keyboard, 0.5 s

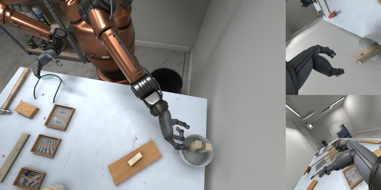R -427 489 379, 58 1 -81, -81 -12 -58, 81, tips 13 -10 103, 18 89 104, 3 90 105, -11 90 102. L 119 503 95, 89 39 -23, 24 1 97, 49, tips 13 -9 105, 20 -70 105, 6 -70 105, -8 -34 55. Camera 749, -4 89 45, 100 5 0

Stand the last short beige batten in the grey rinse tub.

L> a1 r1
